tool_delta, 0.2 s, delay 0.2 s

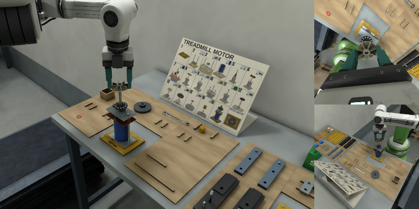R -110 441 796, 0 100 0, 100 0 4, 55. Base. Camera 686, 2 55 84, 100 -3 0

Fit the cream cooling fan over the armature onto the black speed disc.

R499500516500500500497 B500500500
